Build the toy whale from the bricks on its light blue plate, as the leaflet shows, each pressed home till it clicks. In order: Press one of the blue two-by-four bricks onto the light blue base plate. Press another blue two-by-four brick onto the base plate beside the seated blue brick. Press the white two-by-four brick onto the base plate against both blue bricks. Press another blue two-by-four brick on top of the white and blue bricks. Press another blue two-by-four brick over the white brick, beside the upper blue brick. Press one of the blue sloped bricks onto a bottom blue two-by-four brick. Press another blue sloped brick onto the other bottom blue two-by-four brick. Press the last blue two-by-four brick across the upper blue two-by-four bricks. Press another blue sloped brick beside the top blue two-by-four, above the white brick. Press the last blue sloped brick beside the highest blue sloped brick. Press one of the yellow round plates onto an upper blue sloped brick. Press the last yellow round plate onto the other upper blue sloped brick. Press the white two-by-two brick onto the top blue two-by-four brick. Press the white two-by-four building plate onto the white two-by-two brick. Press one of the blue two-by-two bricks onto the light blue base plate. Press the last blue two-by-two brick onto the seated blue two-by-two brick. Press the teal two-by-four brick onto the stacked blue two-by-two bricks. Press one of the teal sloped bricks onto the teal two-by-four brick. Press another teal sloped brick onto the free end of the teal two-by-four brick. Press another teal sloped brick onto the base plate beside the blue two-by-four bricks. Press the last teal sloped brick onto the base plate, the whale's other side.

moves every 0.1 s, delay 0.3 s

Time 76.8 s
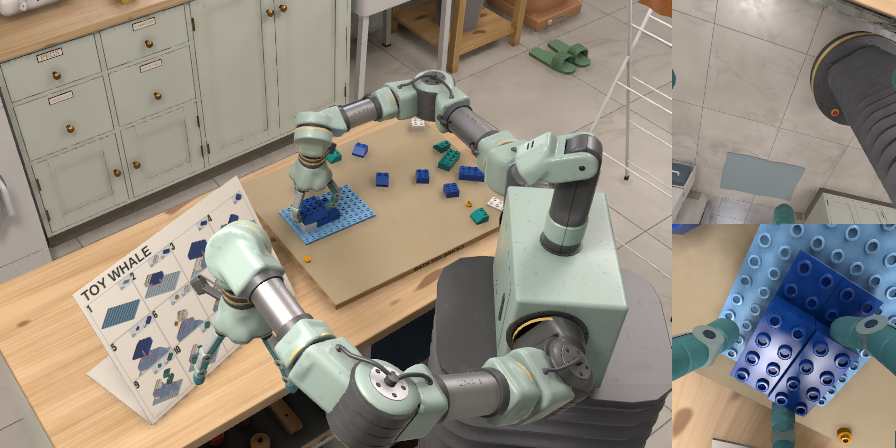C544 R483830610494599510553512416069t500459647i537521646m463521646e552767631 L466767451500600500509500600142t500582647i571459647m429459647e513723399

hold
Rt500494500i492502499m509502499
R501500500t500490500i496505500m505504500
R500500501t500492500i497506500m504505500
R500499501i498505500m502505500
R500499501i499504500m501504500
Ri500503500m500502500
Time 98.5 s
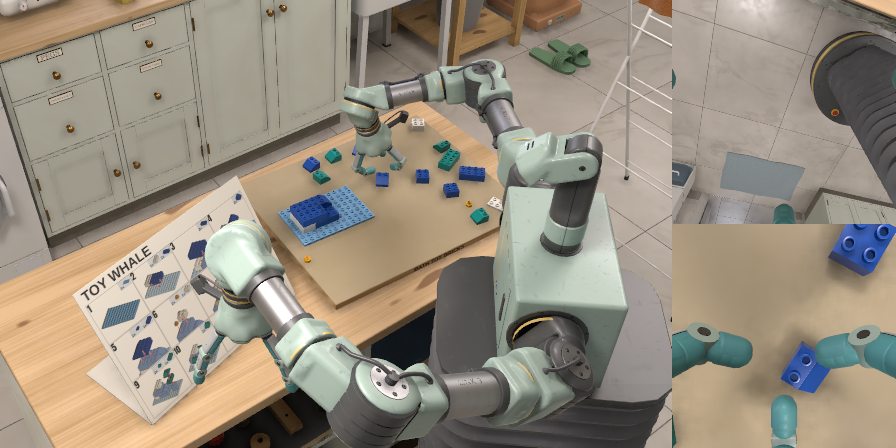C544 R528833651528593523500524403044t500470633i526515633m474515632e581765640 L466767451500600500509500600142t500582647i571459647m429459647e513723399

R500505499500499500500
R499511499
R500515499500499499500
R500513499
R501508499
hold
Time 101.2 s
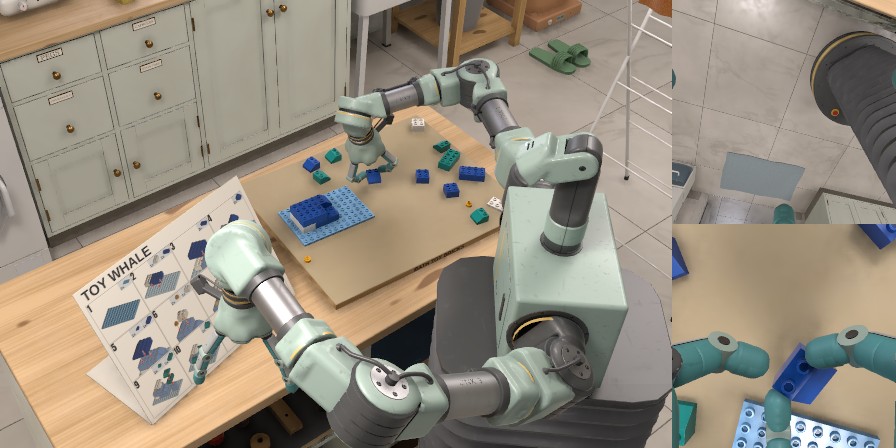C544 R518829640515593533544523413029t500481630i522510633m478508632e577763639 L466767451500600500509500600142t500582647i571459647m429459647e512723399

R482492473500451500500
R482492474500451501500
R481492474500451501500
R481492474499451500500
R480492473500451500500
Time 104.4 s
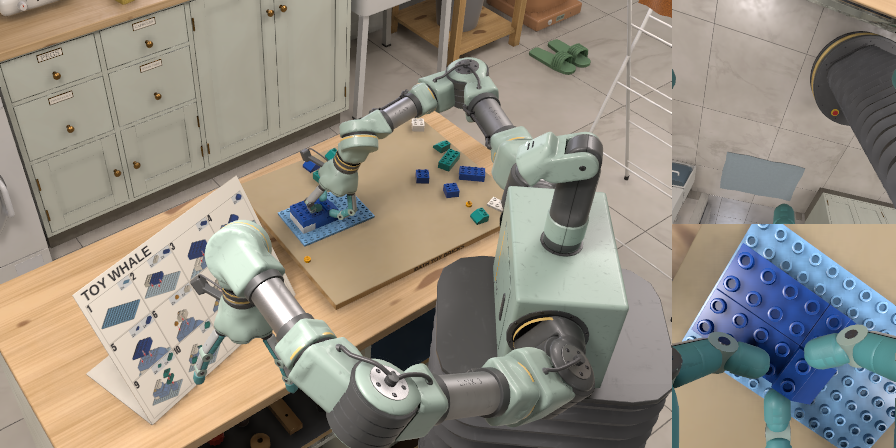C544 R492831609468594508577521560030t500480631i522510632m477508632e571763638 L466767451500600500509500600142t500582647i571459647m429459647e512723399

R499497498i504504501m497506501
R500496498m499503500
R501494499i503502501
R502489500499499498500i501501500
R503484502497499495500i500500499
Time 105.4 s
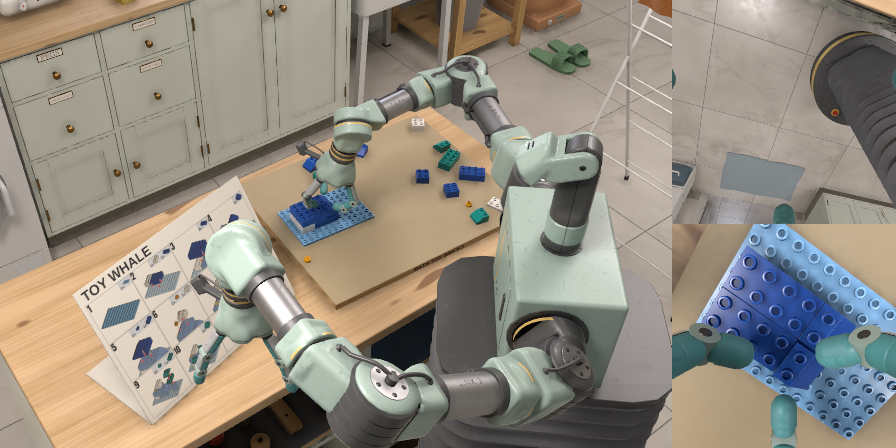C544 R492826609485599496578514561043t500471632i526515633m475515632e568761637 L466767451500600500509500600142t500582647i571459647m429459647e512723399

hold
hold
hold
R501500499501502500500t500505500i496498500m503498500
R500501499501503500500t500513500i489494500m510494500
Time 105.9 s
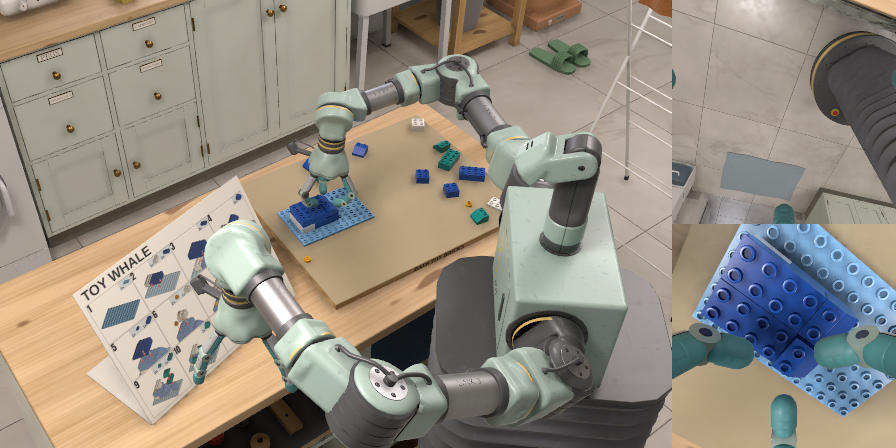C544 R492826609490599492578513561043t500471632i525515633m475515632e565760636 L466767451500600500509500600142t500582647i571459647m429459647e512723399

R501502498501504500500i489494500m510494500
R501502498500504500500t500509500i491494499m510494500
R501501498500504500500t500501500i495497499m504498500
R501501499500504500500t500501500m504498500
R501501499500504500500t500499500i499500500m501500500
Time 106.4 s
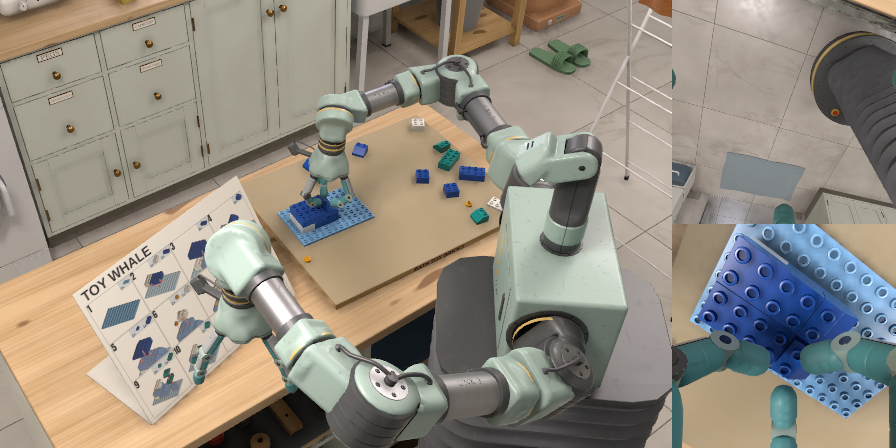C544 R492827609490599493581512558019t500483632i515509633m484509633e565761636 L466767451500600500509500600142t500582647i571459647m429459647e512723399

R501502498501504500500t500503498i495497497m506497497
R501503498t500502500i499500500m501499500
R501504498t500503498i496498497m505497497
R501505499t500501501i502501502m498501501
R501505499t500500501m498501501
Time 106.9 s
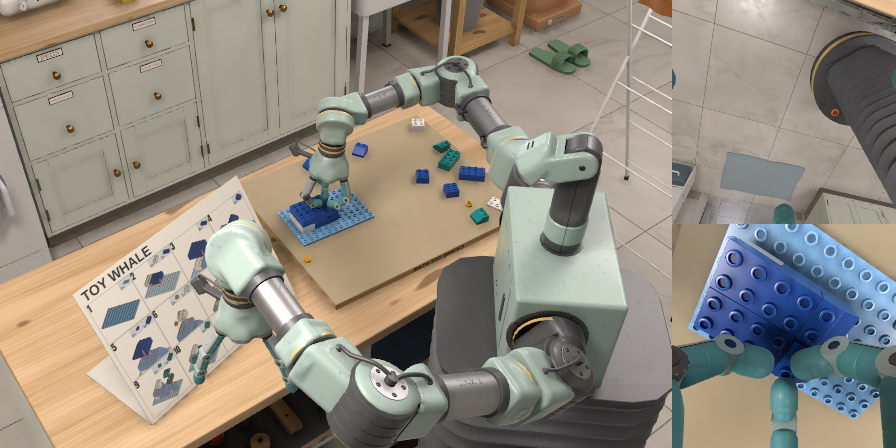C544 R492829609490599494584512553010t500486632i510506631m489506632e565761636 L466767451500600500509500600142t500582647i571459647m429459647e512723399

R501509500
R502514500
R502518500i503502503m497502503
R502520500i504502504m496502504
R502520500i504502505m496503505
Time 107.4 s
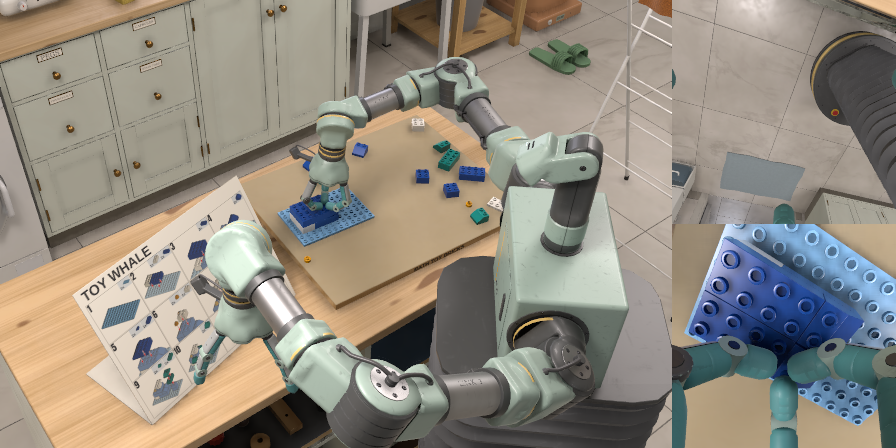C544 R492831609489599494584512553009t500486632i510506630m490506630e564762636 L467767451500600500509500600142t500582647i571459647m429459647e512723399

R502519500499500498500t500499502i504502506m495503506
R502513500i505502507m494503508
R502506500t500499503i505502508
R502499500m493503509
R502492500t500498503i506503508
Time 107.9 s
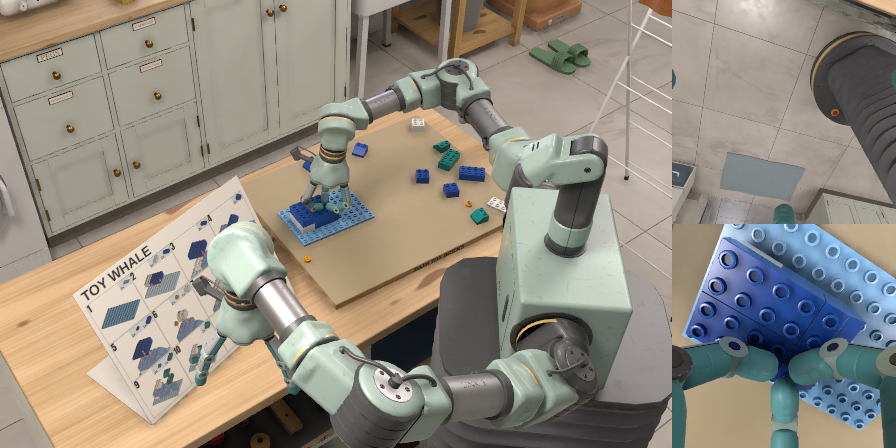C544 R492831609489599494584512552009t500487631i510506629m490506629e564762636 L467767450500600500509500600142t500582647i571459647m429459647e512723399

R502487500i507502507m492503507
R503484499t500500499i506502505m493503505
R503486499i502501501m498501501
Ri497499497m503498497
R501496499i496498495m505498495
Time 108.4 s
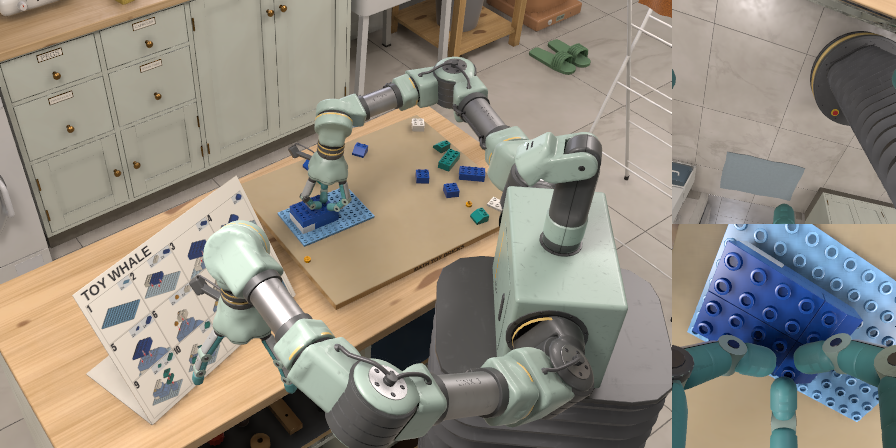C544 R492827609490599494584511552019t500486633i516509638m483509638e564761636 L466768451500600500509500600142t500582647i571459647m429459647e512723399

hold
Rm502499498
hold
hold
R511499503500501500500t500491500i507504500m493504500
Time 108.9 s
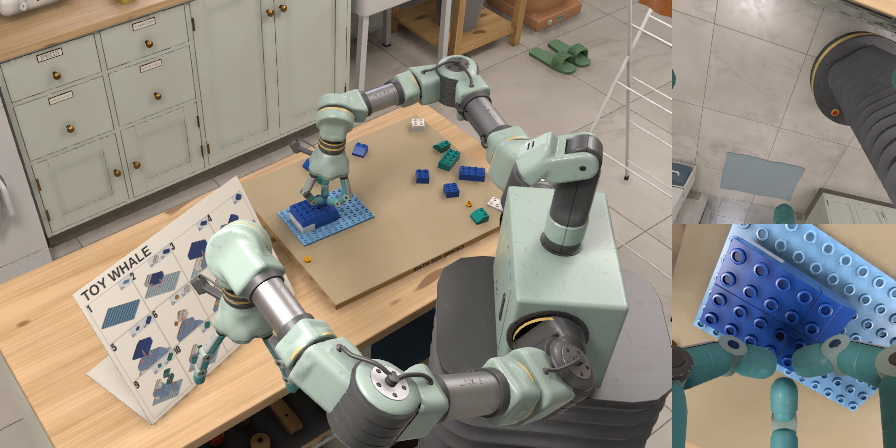C544 R492826609490599494584512552013t500486633i513507633m488507633e565761636 L466767451500600500509500600142t500582647i571459647m429459647e512723399

R521500509501503500500t500483501i514509500m485509500
R537501517501505500500t500484501i514508500
R548502523501507499500
R558502528501510498500
R563503531501513498500
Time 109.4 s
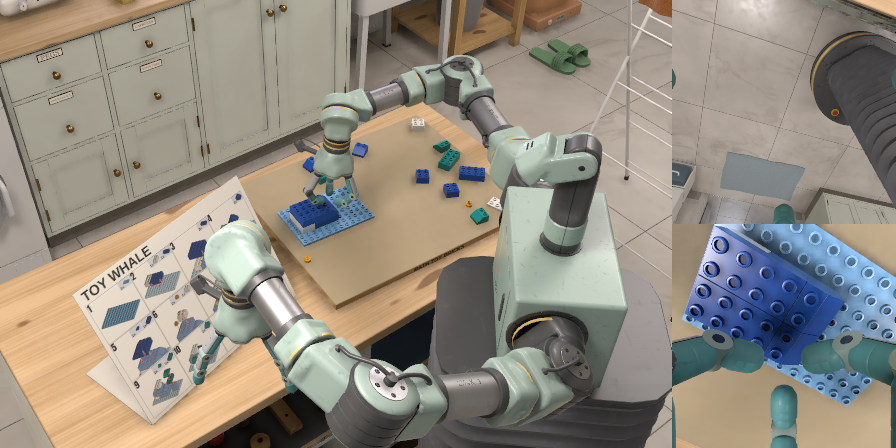C544 R498826612490599495586511550039t500471634i523514633m476514633e571761638 L466767451500600500509500600142t500582647i571459647m429459647e512723399

R566503531501515497500t500500499
R567504532501515497500
R567503531501516496500e563513493
R567504532501516496500e562514490
R567504532501516496500e560515486
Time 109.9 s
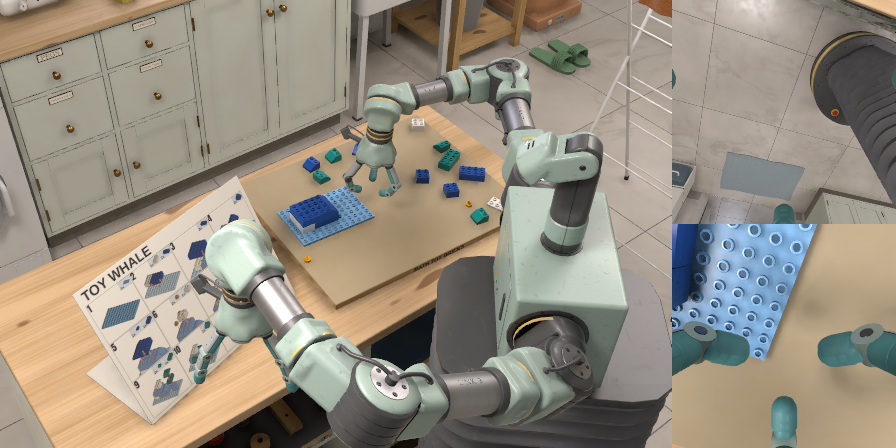C544 R528828627493600498595508531048t500468633i527516633m473516633e599765640 L466767451500600500509500600142t500582647i571459647m429459647e512723399

R567504532501516497500
R566503532500515497500
R566504531500514497500
R561505530500511497500e542499480
R556506526501509498500e537501480
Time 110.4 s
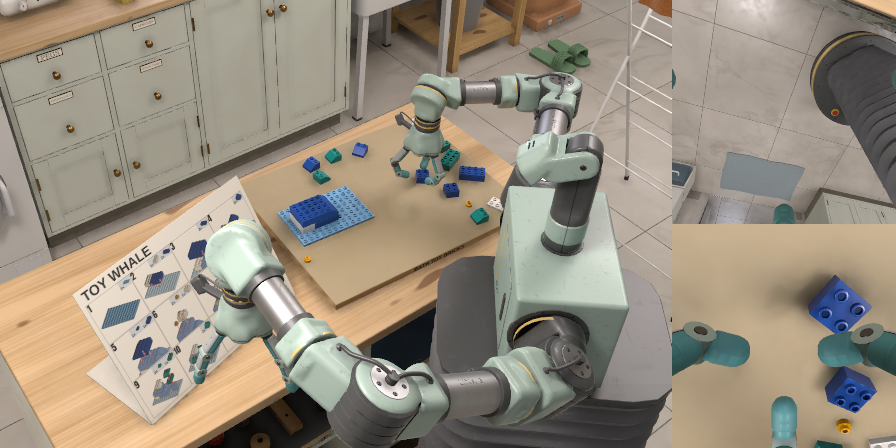C544 R557830642497600500600503507048t500468633i527516633m473516633e627771633 L466767451500600500509500600142t500582647i571459647m429459647e512723399

R543508520501506498500e525503485
R531509514501504499500
R516507507
R507503503
hold
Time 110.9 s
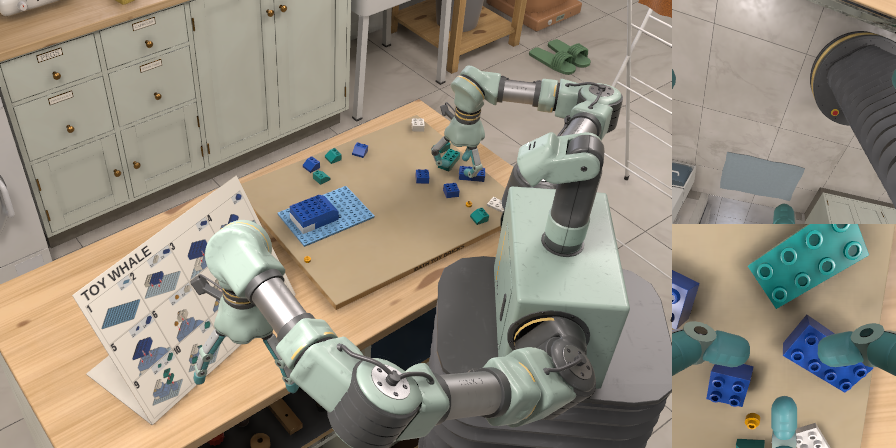C544 R577834652500600500600500496048t500468633i527516633m473516633e642771625 L466767451500600500509500600142t500582647i571459647m429459647e512723399

hold
hold
R500505499500504499500
R500512499499507499500
R500516499499508499500
R501514499
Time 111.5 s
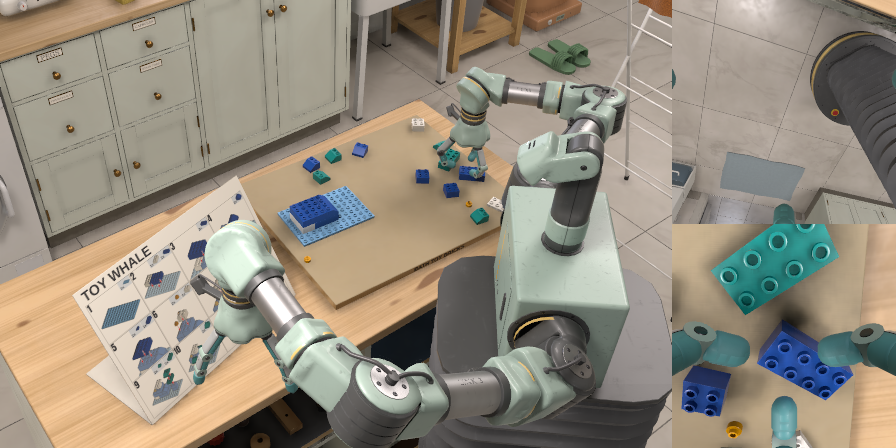C544 R578835653500600500600500495048t500468633i527516633m473516633e643771625 L466767451500600500509500600142t500582647i571459647m429459647e512723399

R501508498
hold
hold
hold
hold
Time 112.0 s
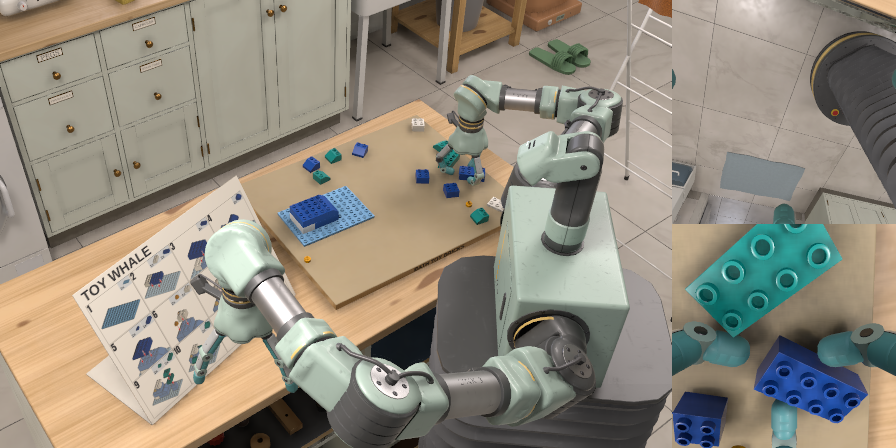C544 R578841653501600499599499488048t500468633i527516633m473516633e642773625 L466767451500600500509500600142t500582647i571459647m429459647e512723399

R500498500500500501500t500503500i496498500m503498500
Rt500511500i491495500m509495500
Rt500502499i497498498m502498498
R501499499501500501500t500504500i498499500m502498500
Rt500501500i498499499m502499499
Rt500504499i494497498m506497498
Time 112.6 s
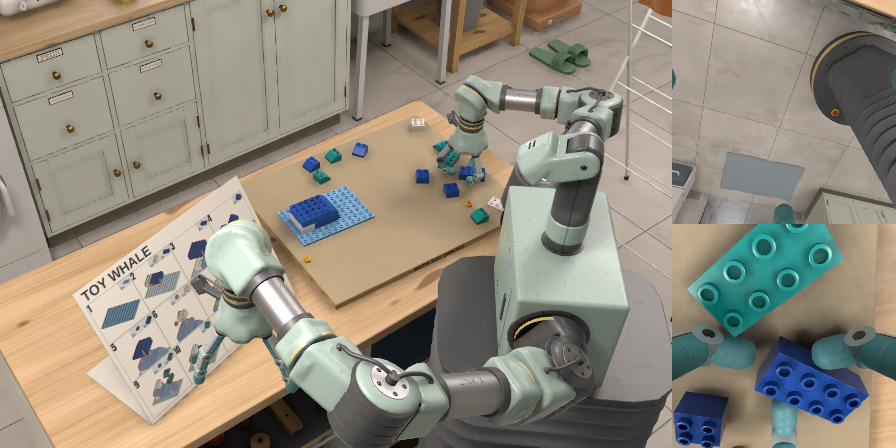C544 R578841653500600499599500488037t500474632i523513632m477513632e642774625 L466767451500600500509500600142t500582647i571459647m429459647e512723399

Rt500505497i491495496m509496496
Rt500505497m509496495
R501498499500500499500i491497496
R501496499t500502499
R500488498
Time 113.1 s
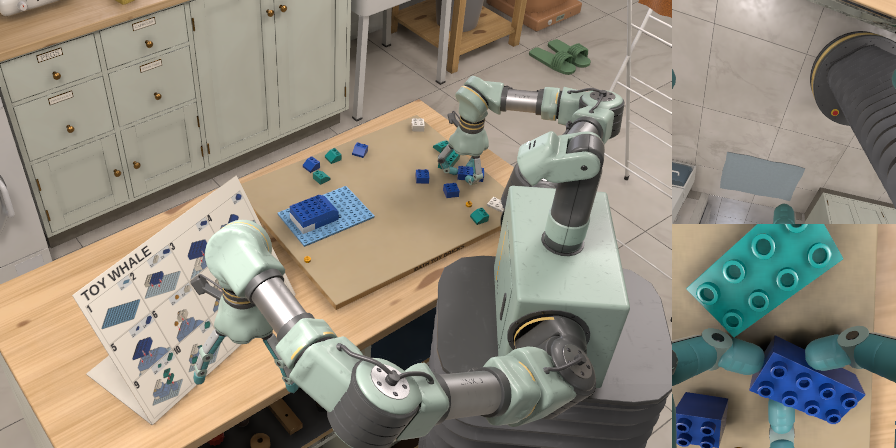C544 R578841653499600500599501488031t500478631i522510632m478511632e643774625 L466767451500600500509500600142t500582647i571459647m429459647e512723399

R497478497500501500500e498495502
R486467493500504500500e491491507
R473462488500507500500e478491514
R454469480500511499500e465495521
R441481474500514499500
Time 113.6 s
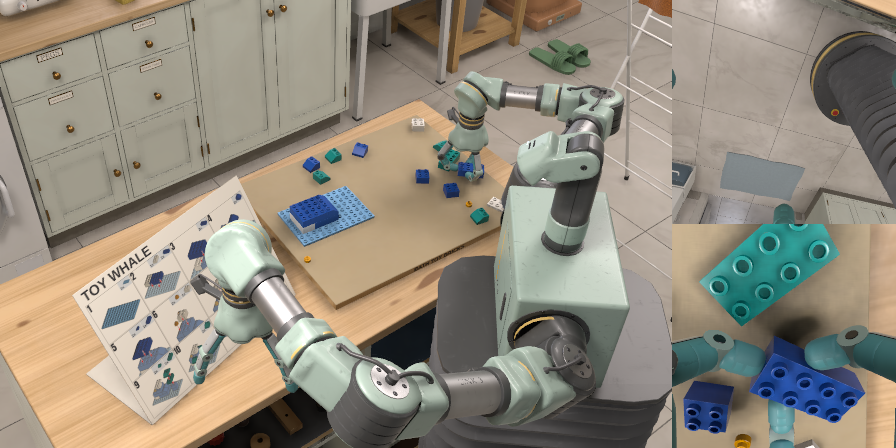C544 R576833652500600500599500485031t500479630i522510632m478511632e642772625 L466767451500600500509500600142t500582647i571459647m429459647e512723399

R433491472500518499500
R432495471499520499500
R432495471499521500500
R432495471500522500500i490498495
R432495470500522500500m510497496
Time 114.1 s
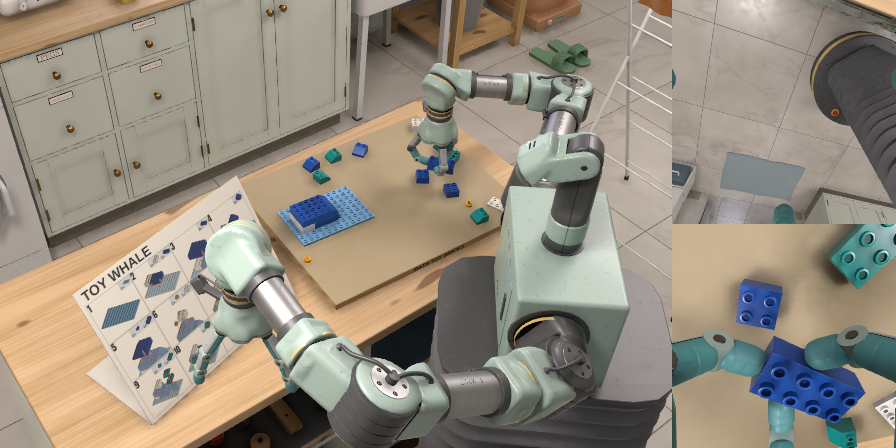C544 R549827641502600499592498462031t500479630i522510632m478511632e621770636 L466768451500600500509500600142t500582647i571459647m429459647e512723399

R432495471500523500500
R432494471499522500500t500501500
R432495471499522500500m510497495
R432495471500520500500e427485490
R433495471500519501500e428486485
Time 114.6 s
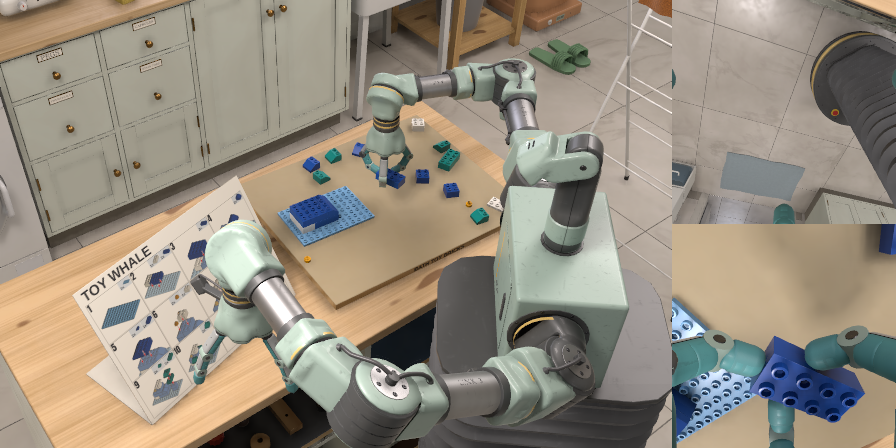C544 R521825629502600499577497436031t500479630i522510632m478511633e590763640 L466767451500600500509500600142t500582647i571459647m429459647e512723399

R437496473500516501500
R443498475500513501500
R456503480500508500500
R470506486500505500500m510498495
R485505492
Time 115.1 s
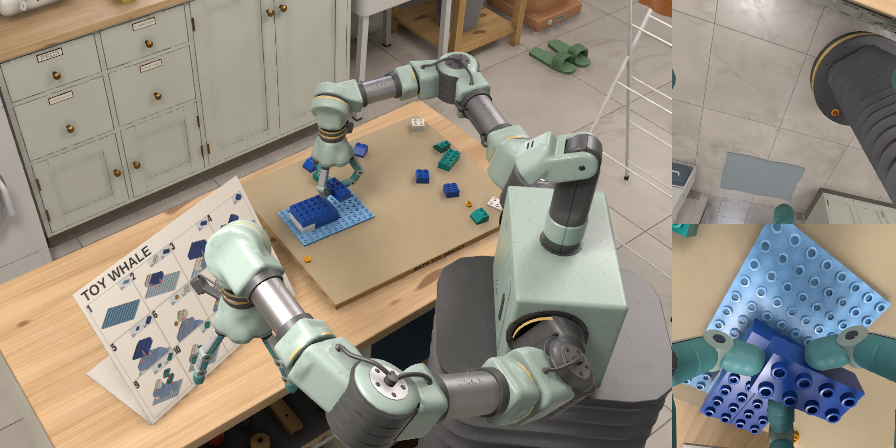C544 R492825617502600497557496418031t500478631i522510632m478511632e560758634 L466768451500600500509500600142t500582647i571459647m429459647e512723399

R495502497
R500499499500500501500i490499495
hold
hold
R502503498500500501500
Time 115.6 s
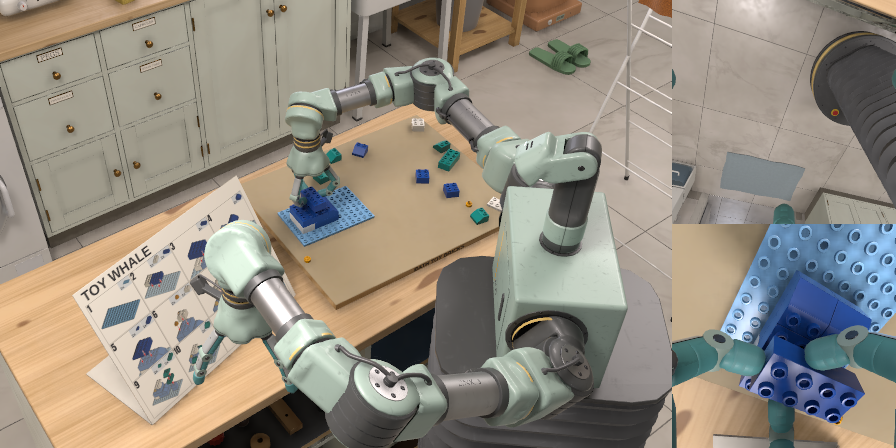C544 R484827614502600497553496415031t500478631i522510632m478511632e551759630 L466767451500600500509500600142t500582647i571459647m429459647e513723399

R502506498
R502507499500501501500
R501503500
hold
R501499498
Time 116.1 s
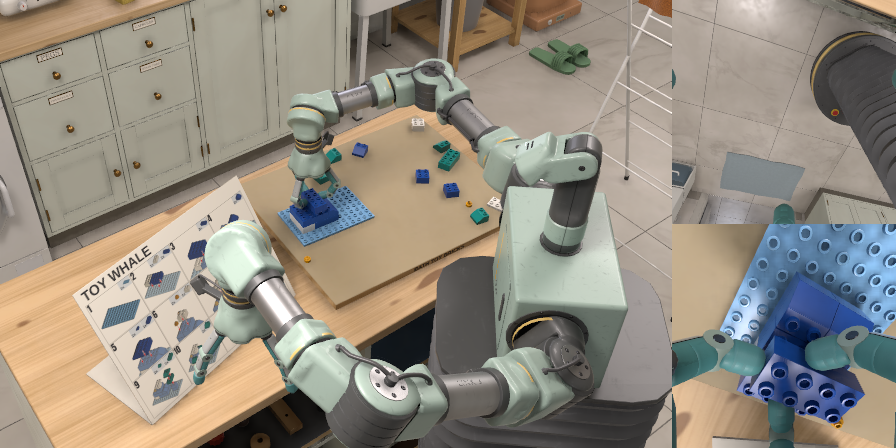C544 R484829614501600497553497415031t500478631i522511632m478511633e552760631 L466767451500600500509500600142t500582647i571459647m429459647e512723399

hold
R502499498
hold
R503500499
R502500500t500501500
hold
R501500499m511498495
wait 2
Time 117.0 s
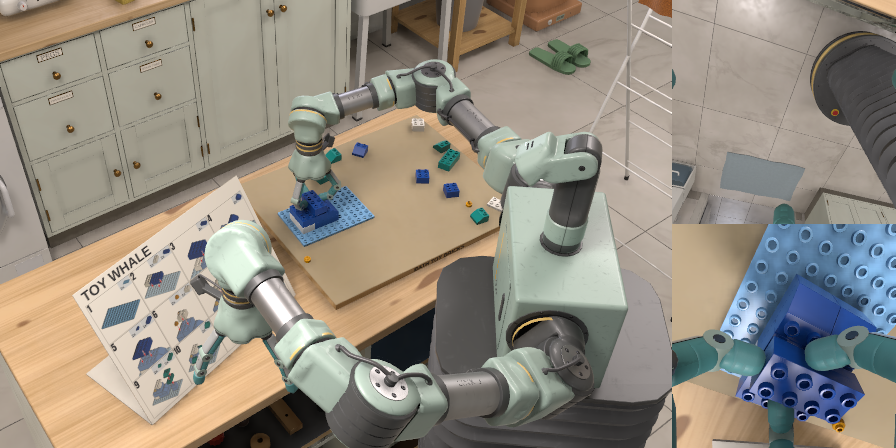C544 R484829614501600497552497415031t500478631i522511632m478511632e552760631 L466767451500600500509500600142t500582647i571459647m429459647e512723399

Ri495499498m506499498
R501500500t500500499i499500500m501500500
Rt500498500i501501500m499501500
Rt500497500i503502500m497502500
Rt500496501i504502500m496502500
Rt500493501i505503500m495503500
Rt500494501i503503500m497503500
hold
Rt500498501m500502500
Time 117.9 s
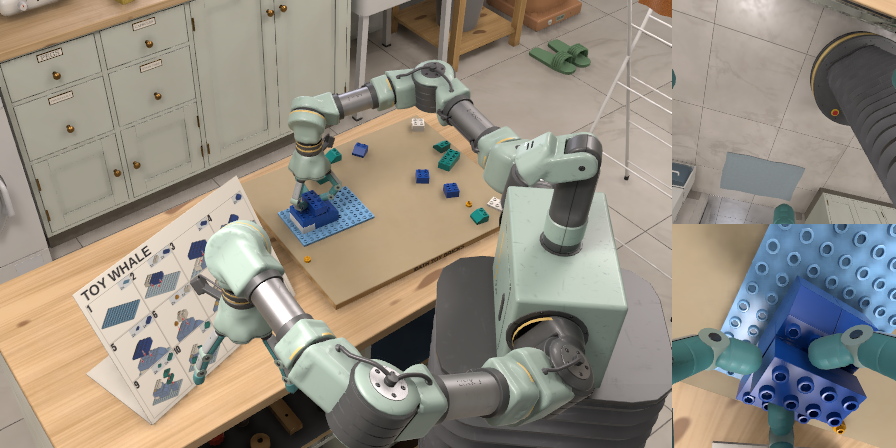C544 R484830614501600497552497415039t500475631i525512632m474513633e552761631 L466767451500600500509500600142t500582647i571459647m429459647e512723399

hold
R500498499i500501500
hold
R500497500
hold
R501496500
R501494499
